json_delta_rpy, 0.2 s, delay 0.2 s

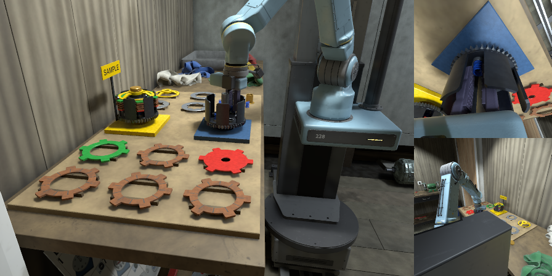R 380 -343 81, 0 -1 -100, 49 87 -1, 13. Base. Camera 1194 -283 343, -90 -15 -41, -17 99 0

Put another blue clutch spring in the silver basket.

{"arm": {"grip": 0.38}}
